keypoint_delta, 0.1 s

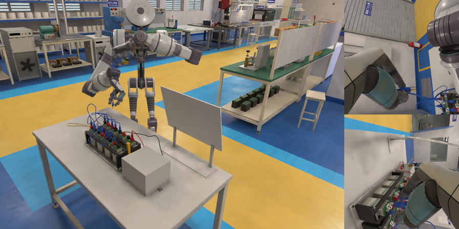R -399 691 1573, -36 66 -66, 88 0 -47, 17, tips 21 32 153, 23 84 155, 9 54 93. L -365 417 1610, -17 73 -66, 98 8 -17, 0, tips 22 -44 153, 24 -71 155, 9 -55 79. Base. Camera 920, 1 44 90, 100 -3 0

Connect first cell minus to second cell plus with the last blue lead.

R500500500504499497496499502t500501500i500500500m500500500 L500500500t502488496i502512496m500500500 B500500500
